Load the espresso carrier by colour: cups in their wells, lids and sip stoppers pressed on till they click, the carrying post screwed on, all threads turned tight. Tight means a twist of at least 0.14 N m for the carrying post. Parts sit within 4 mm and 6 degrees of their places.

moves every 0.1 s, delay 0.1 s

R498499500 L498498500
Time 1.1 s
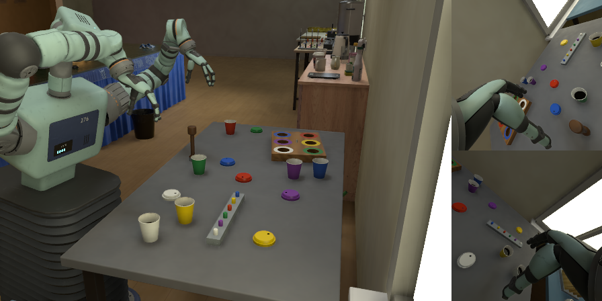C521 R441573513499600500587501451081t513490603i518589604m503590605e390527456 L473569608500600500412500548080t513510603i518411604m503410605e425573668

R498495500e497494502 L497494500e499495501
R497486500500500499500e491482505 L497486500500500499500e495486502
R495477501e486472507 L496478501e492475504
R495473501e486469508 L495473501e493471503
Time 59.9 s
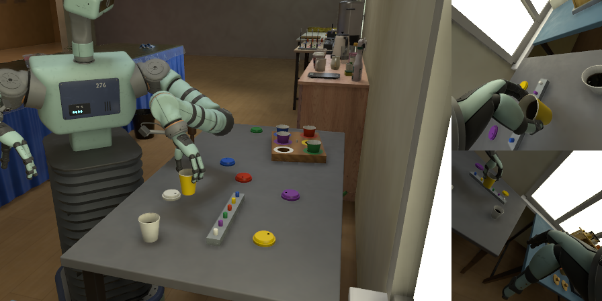C521 R379591458500600500589500454081t513490603i518589604m503590605e292573487 L474610498500600500422500562040t513489604i520436605m505436605e494593571

L519492525t500487499i500505500m500506499
L522497529i500506499
L525498533e513503535
L529498537t500490499i499505499e512504541
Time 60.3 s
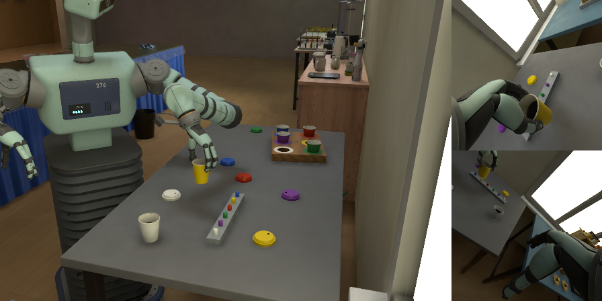C521 R379591458500600500589500454081t513490603i518589604m503590605e292573487 L483608508500600499422500562040t513488605i520436605m505436605e500592580

L531499540501500500500t500492499i499503500m500505499e511502547
L532499542t500493499m500504499e508500550
L533499542t500494499i500502500e504500552
L533499543e500501552
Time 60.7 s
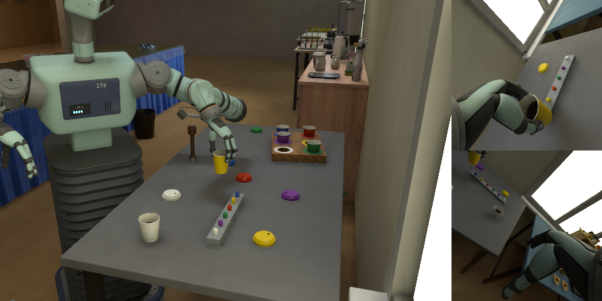C521 R379591458500600500589500454081t513490603i518589604m503590605e292573487 L499608528500600500422500563040t513489604i520436605m506436605e505593608

L533499543t500493499e495502551
L533499543t500491499i500504499e491504548
L534498543t500489499m500505498e487507543
L534499543t500488499m500506498e485510537
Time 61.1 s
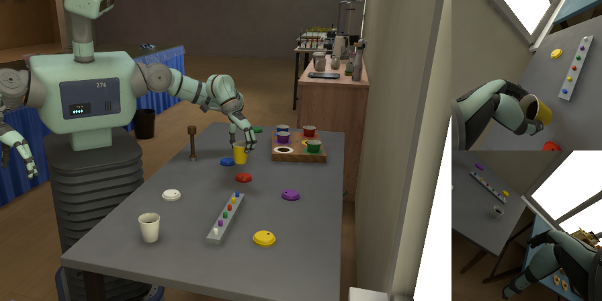C521 R379591458500600500589500454081t513490603i518589604m503590605e292573487 L512608544500600500422500563041t513489604i520436605m506436605e503594625

L534500543t501487499i499505500e483513532
L533500543t501487499m499507499e482515526
L533499543i499506499e482514521
L533499543t500489499i500505499m500506499e484512517
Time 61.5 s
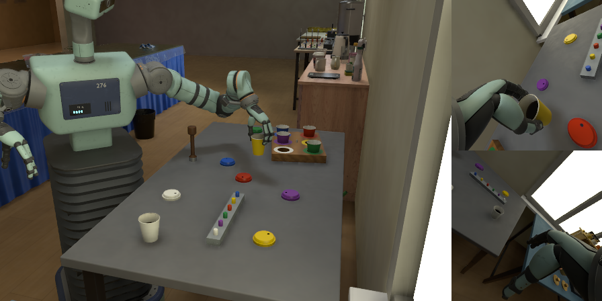C521 R379591458500600500589500454081t513490603i518589604m503590605e292574487 L527608563500600500422500563040t513488604i520436606m505436605e495599640

L533500543t500492499i500504499m500505499e487510513
L533500543t500494499i500502499m500504499e490508509
L533500542i500502500m500503499
L533500542
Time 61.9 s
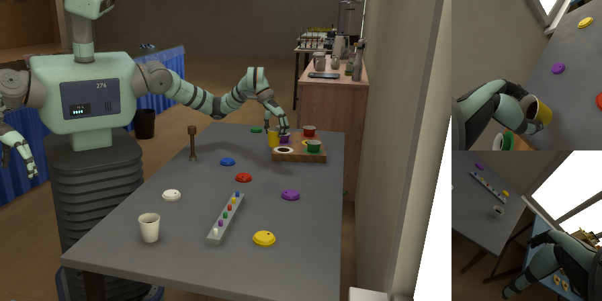C521 R379591458500600500589500454081t513490603i518589604m503590605e292574487 L542608582500600500422500563040t513489604i520436605m505436605e489603647

L533500543t500490499i499504500m500505499
L533500543t501487499i499506499m500507498e501500498
L533500543e504499495
L533500542i499507499m500508498
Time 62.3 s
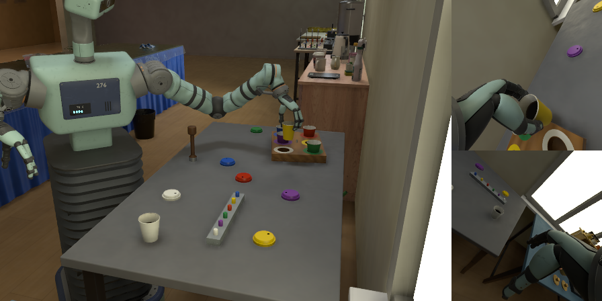C521 R379591458500600500589500454081t513490603i518589604m503590605e292573487 L557608601500600500422500563040t513489604i520436605m505436605e488603649

L532501541i500506499
L529501538t500489499i500505499m500507499
L526500534t500490499m500506499
L523500530t500491499i499503500m500505499
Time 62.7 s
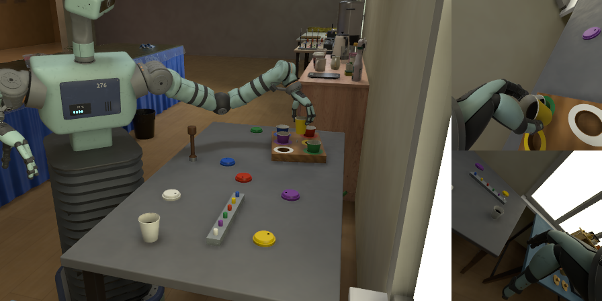C521 R380591458500600500589500454081t513490603i518589604m503590605e292574487 L573608621500600500422500563039t513489605i520437605m506437605e492596648

L520502527t500492499m500504499
L517508523t500493499
L514515518
L510520514i500503499
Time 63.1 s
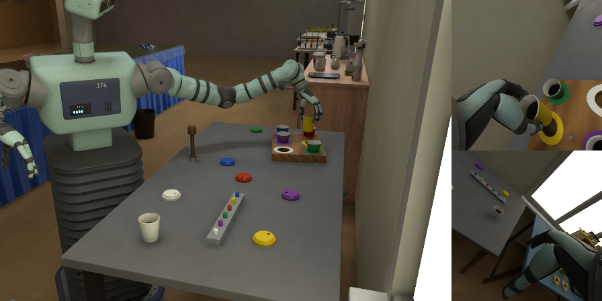C521 R380591458500600500589500454081t513490603i518589604m503590605e292574487 L581610630500600500422500563040t513489604i520437606m506436605e496592646

L507521510500500500500
L504516506t500490499
L502509503t501488499i500505500m500506499
L500503502t501486498m499507498
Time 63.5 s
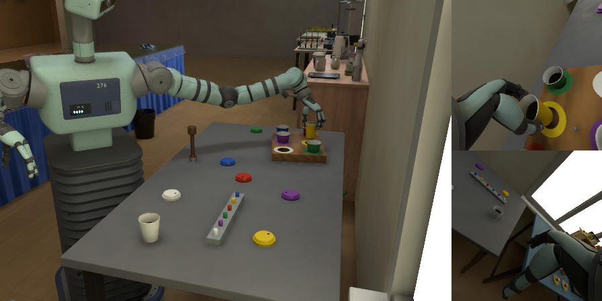C521 R380591458500600500589500454081t513490603i518589604m503590605e292574487 L584618634500600500422500563040t513490604i520437605m506436605e497591644

Li499506499
Lt500488499i499505499
Lt500491499i499504499m500505499
Lt500493499i500503499
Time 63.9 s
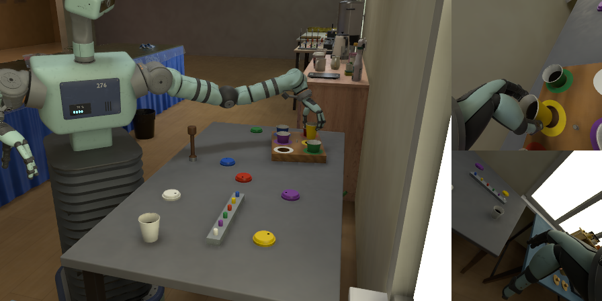C521 R380591458500600500589500454081t513490603i518589604m503590605e292574487 L584619635500600500422500563039t513489604i520437605m505437605e497591643

Lt500493500
L498498499i500503500m500504499
L497498499t500489499i500504500m500505499
Lt501487499i499505500m500506499
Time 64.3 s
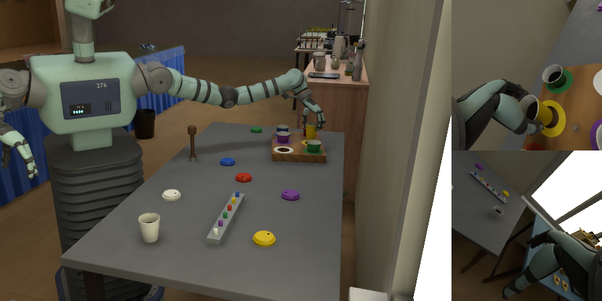C521 R380591458500600500589500454081t513490603i518589604m503590605e292574487 L584619634500600500422500563040t513490605i520437605m505437605e497591643

hold
Lt500489499
Lt500491499i500504499m500505498
L499500500t500494499i500502499m500504499
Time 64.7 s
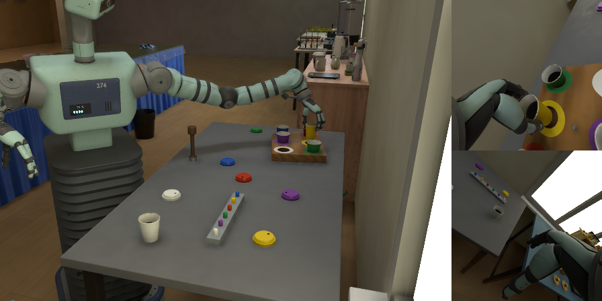C521 R380591458500600500589500454081t513490603i518589604m503590605e292574487 L584619634500600500422500563040t513489605i520437606m505436606e497591644

L500505498t500496499m500503499
L500510498t500494500
L500514498t500489499i499504500m500505499
L499514499t501484498i499506499m500507498
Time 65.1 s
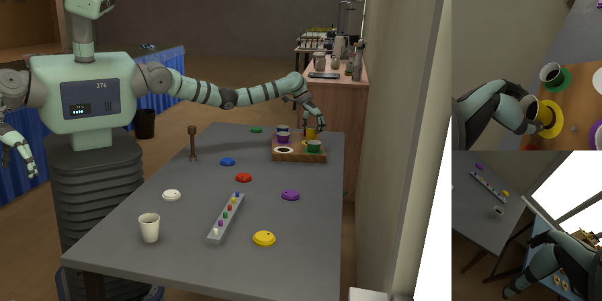C521 R380591458500600500589500454081t513490603i518589604m503590605e292574487 L584623634500600500422500563041t513490604i520437605m505436605e497592643

L499512500i499507499m500508498
L499509500
L499505500t500487498i500505499m500507498
L498502501t500490499m500506499
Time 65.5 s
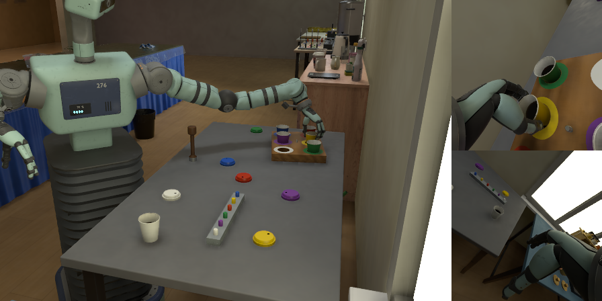C521 R380591458500600500589500454081t513490603i518589604m503590605e292574487 L585629633500600500422500563039t513489604i520437605m505437605e497594642

Lt500491499i500503500m500505499
Lt500493499
L499498500t500494500m500504499
Li499503500
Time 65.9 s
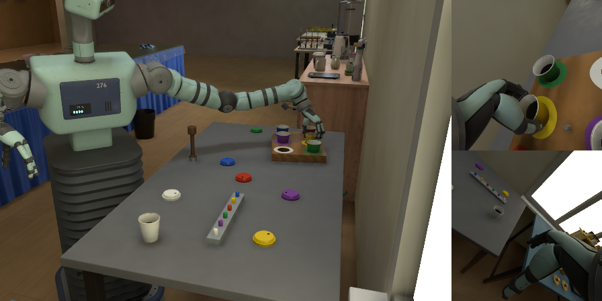C521 R380591458500600500589500454081t513490603i518589604m503590605e292574487 L584630633500600500422500563040t513489604i520437605m505436605e496595642

Lt500497500i500501500m500502500
L499497500t500499500i500499500m500500501
Lt500500499m500499500
Lt500501500i500498500m500499500
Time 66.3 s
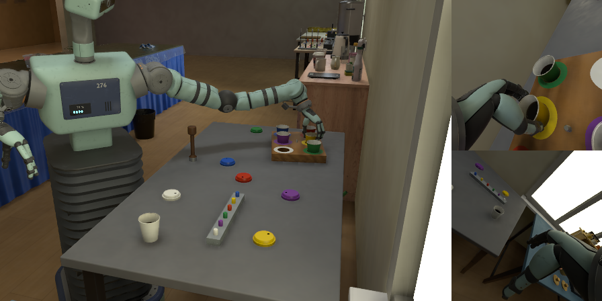C521 R380591458500600500589500454081t513490603i518589604m503590605e292574487 L585630633500600500422500563043t513491605i520436606m505435606e497595641

L498497501t500501500i500498500m500498499
Lt500502500i500497500m500497500
Lt500507500i500491500m500490500
L499498500t500511500i500486500m500486500
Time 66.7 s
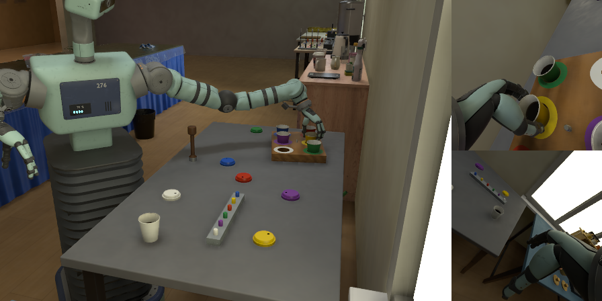C521 R380591458500600500589500454081t513490603i518589604m503590605e292574487 L584629633500600500422500563048t513493604i520433606m505432606e497595642

Lt500511500i500486500m500487500
Lt500506500m500492499
Le499495506
Le497489514
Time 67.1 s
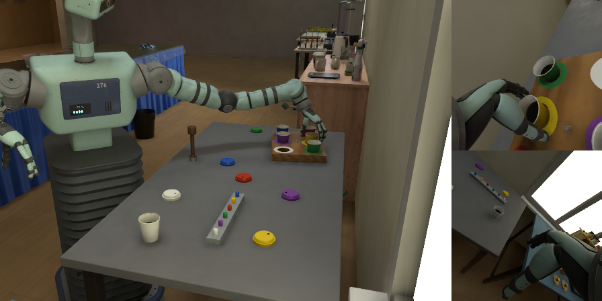C521 R380591458500600500589500454081t513490603i518589604m503590605e292574487 L585629633500600500422500563074t513504604i520418606m506418605e497595642

Le497485517
Le498482515
Le499481513
hold
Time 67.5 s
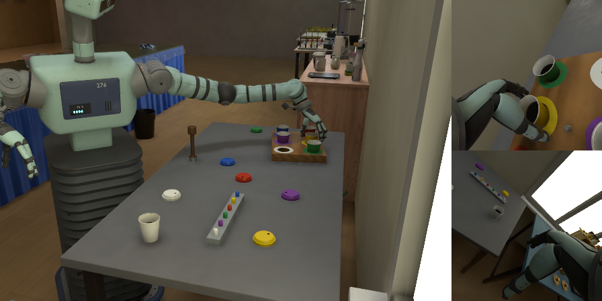C521 R380591458500600500589500454081t513490603i518589604m503590605e292573487 L585629633500600501422500563074t513504605i520417606m506417605e495588648

hold
hold
hold
L498497501t500501500i500499500m500499500
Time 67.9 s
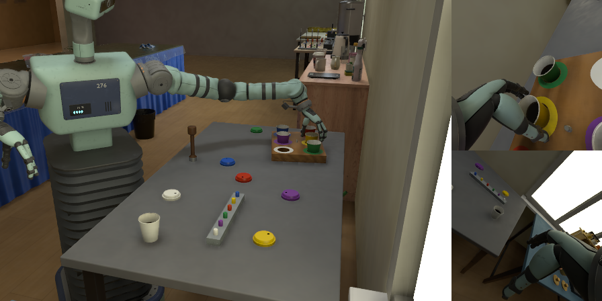C521 R380591458500600500589500454081t513490603i518589604m503590605e292574487 L585629633500600500422500563074t513504605i520417606m506417605e495586650

L498491501
L498484500
L497478498
L494476495500501500500e498488508
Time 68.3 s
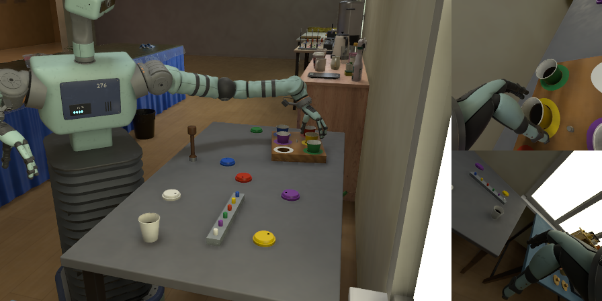C521 R380591458500600500589500454081t513490603i518589604m503590605e292574487 L584624633500600500422500563076t512505604i520416606m506417605e495583652

L487483487500504500500e493493512
L480491477500506500500
L472496468500508500500
L467498462499509500500
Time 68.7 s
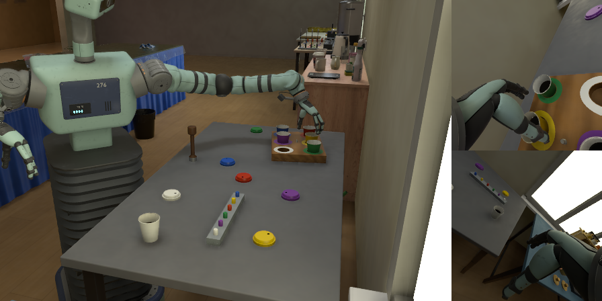C521 R380591458500600500589500454081t513490603i518589604m503590605e292574487 L578619625500600501426500568076t512505604i520416606m506417605e492582657

L465499460499510500500
L465498459499511501500
L465498459499510501500
L465499459499510501500
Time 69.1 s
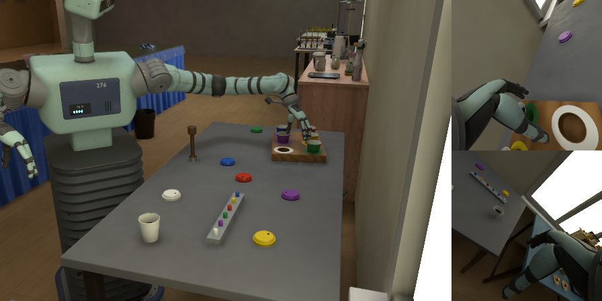C521 R380591458500600500589500454081t513490603i518589604m503590605e292573487 L563619608501600501437500578076t512505604i520416606m506417605e487583662

L464499459500511501500
L464498459499511500500
L465498459499510500500
L465498458499510501500
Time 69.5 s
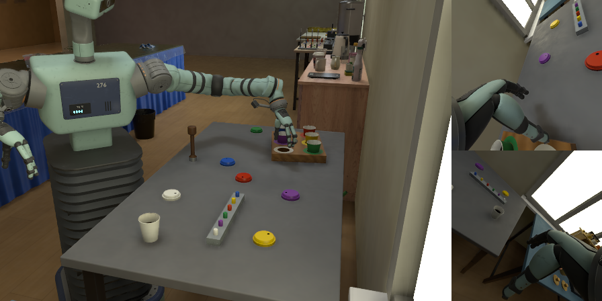C521 R380591458500600500589500454081t513490603i518589604m503590605e292573487 L548620589501600501450500587076t512505604i520416606m506417605e487583663

L465498458499511501500
L465498459499511500500
L465498459499510500500
L465498459500510500500e516496479
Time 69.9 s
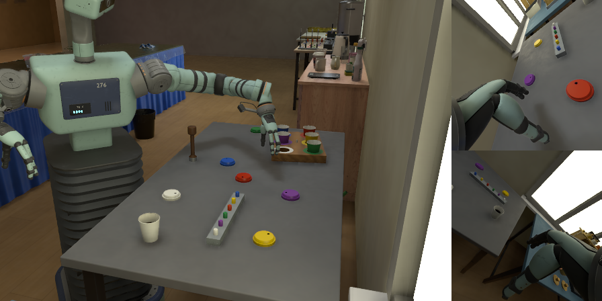C521 R380591458500600500589500454081t513490603i518589604m503590605e292573487 L531620569500600501466500594076t512505604i520416606m506417605e492580657

L465498459499511500500
L466497459499511501500
L466497459499510501500
L465498458499510500500e518497465
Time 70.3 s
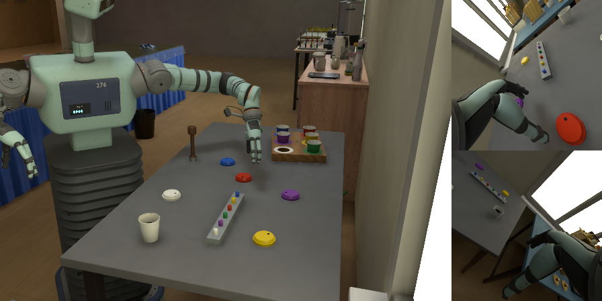C521 R379591458500600500589500454081t513490603i518589604m503590605e292573487 L518620553500600501479499598076t512505604i520416606m506417605e498578649

L465498458499510500500e516505463
L466497459499510500500e513513460
L466497459499511500500e510519456
L465497458499511500500e507522453
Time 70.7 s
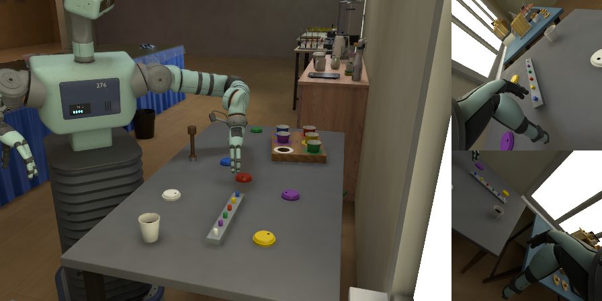C521 R379591458500600500589500454081t513490603i518589604m503590605e292573487 L501620532500600501496499600076t512505604i520416606m506417605e506581629

L465497458499510500500e504522450
L465497458499510500500
L465498458499511500500
L465498459499511500500
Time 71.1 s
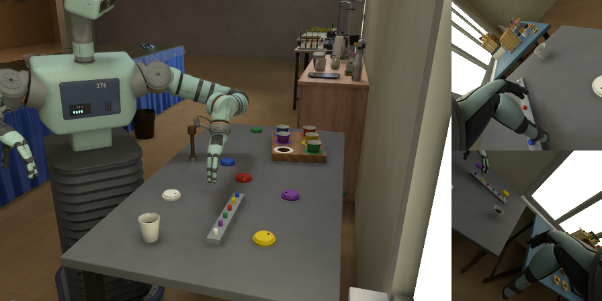C521 R379591458500600500589500454081t513490603i518589604m503590605e292573487 L486620514500600501512499599076t512505604i520416606m506417605e506590607

L465498460499510500500
L465497459499510500500
L466497459499510500500
L466498459499510500500e479508451
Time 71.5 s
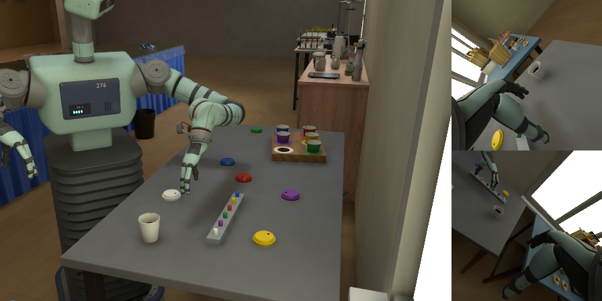C521 R379591458500600500589500454081t513490603i518589604m503590605e292573487 L470619496500600501527499596076t512505604i520416606m506417605e501593585

L466498460499510500500e475507453
L467498461499510500500
L470498464499509500500
L474499469499507500500
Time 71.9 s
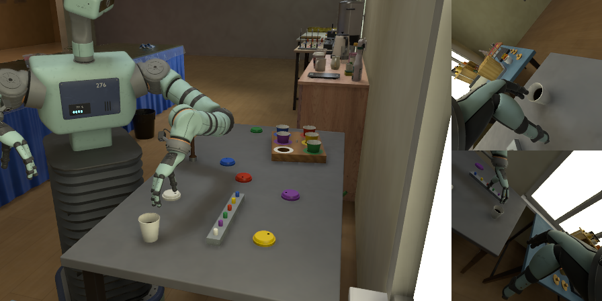C521 R379591458500600500589500454081t513490603i518589604m503590605e292573487 L457619480500600501540499592076t512505604i520416606m506417605e493594569

L480503477499506500500
L486507484499504500500
L493508492499502500500
L498507498
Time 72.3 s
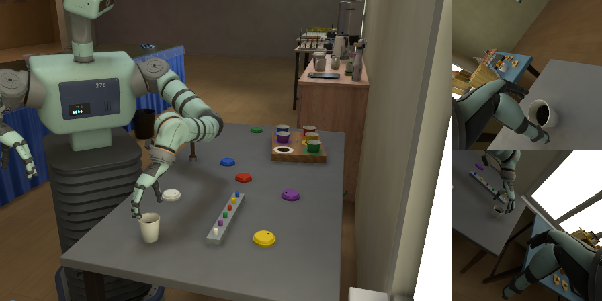C521 R379591458500600500589500454081t513490603i518589604m503590605e292573487 L449623470500600501547499588076t512505604i520416606m506417605e483594558

L500504501
hold
L500499501
hold
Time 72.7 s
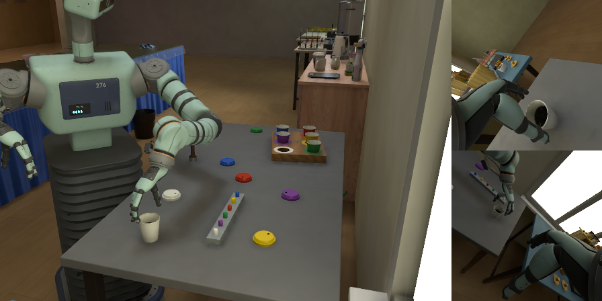C521 R379591458500600500589500454081t513490603i518589604m503590605e292573487 L449624470500600500547500588076t512505604i520416606m506417605e483595558

L500499501t500497500i500502500m500503500
L502504501t500492500i500508500m500509500
L503510500t500488500i500511500m500513500
L502512500t500489500i500510500m500512501
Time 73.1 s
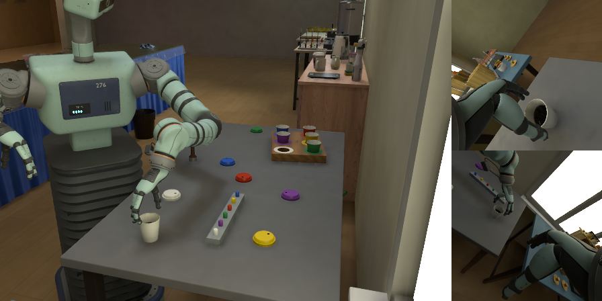C521 R379591458500600500589500454081t513490603i518589604m503590605e292573487 L450627470500600500547500588061t513498605i520424606m506425605e482596558

L502512501t500489500i500510500m500512501
L501509501t500491500i500509500m500505500
L500506501t500502500i500503500m500500499
Lt501498500i499499500m500503499
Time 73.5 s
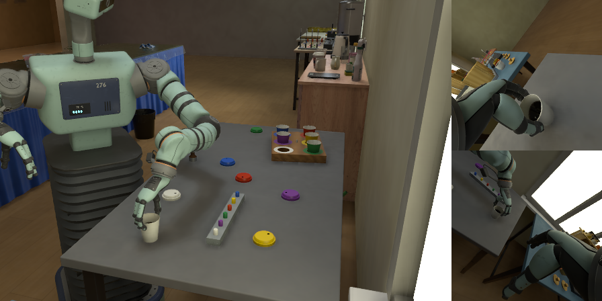C521 R379591458500600500589500454081t513490603i518589604m503590605e292573487 L450631469500600500547500588046t512491605i520432606m505432606e482598559

Lt501493499i499501499m500505499
Lt501487499i499505499m500508499
Lt500487499
Lt500486498i500507499m500509498
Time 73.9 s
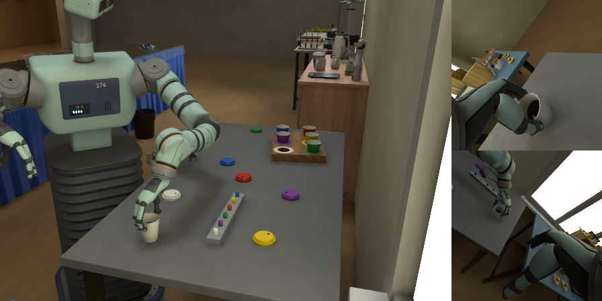C521 R379591458500600500589500454081t513490603i518589604m503590605e292573487 L450632469500600500547500588043t513489605i520433605m505434605e481599559

Li500507499m500509498
Lm500510498
hold
L501499502
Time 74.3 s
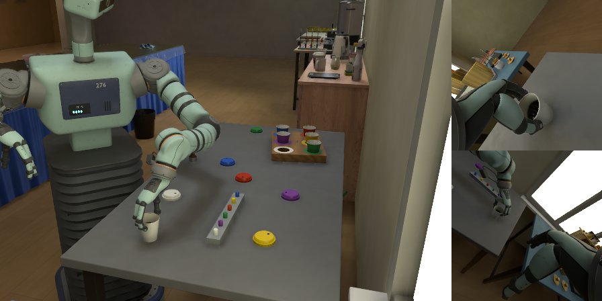C521 R379591458500600500589500454081t513490603i518589604m503590605e292573487 L450632469500600500547500588040t513488604i520435605m506436605e481599559

L502499503
hold
hold
L500498501
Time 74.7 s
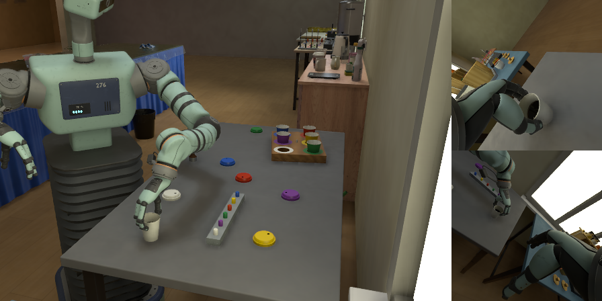C521 R379591458500600500589500454081t513490603i518589604m503590605e292573487 L450632470500600500547500588039t513488604i520435605m506436605e482599559

hold
L500496501
L500491501
L500483502
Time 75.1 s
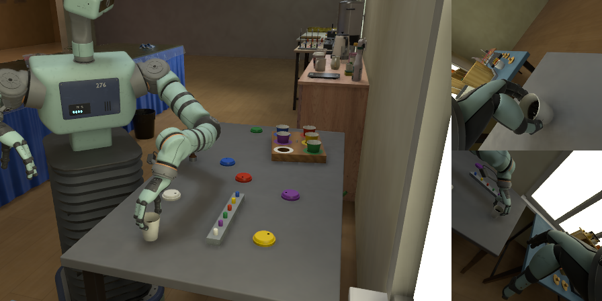C521 R379591458500600500589500454081t513490603i518589604m503590605e292573487 L450631470500600500547500588039t513488604i520435605m506436605e482599559

L501474503
L502470505
L504472508
L508480512
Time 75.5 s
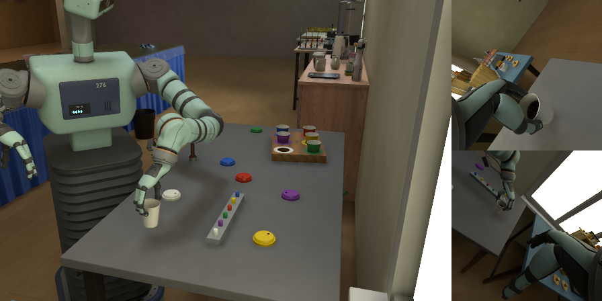C521 R379591458500600500589500454081t513490603i518589604m503590605e292573487 L451619471501600500547500588039t513488604i520435605m506436605e485593559

L511489516500499500500
L514495521
L517497525500498501500
L520499529
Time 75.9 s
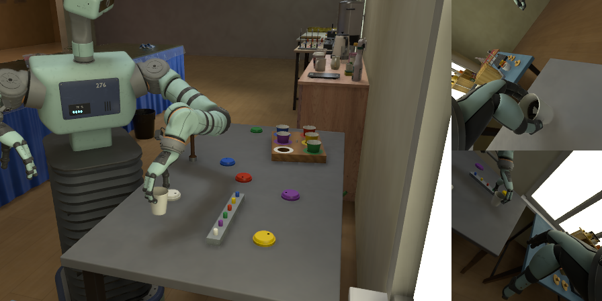C521 R379591458500600500589500454081t513490603i518589604m503590605e292573487 L456617478500600500546500589039t513488604i520435605m506436605e490592564

L523499534501498500500
L526498538501498500500e518503536
L528499541500498500500
L531499544500497500500
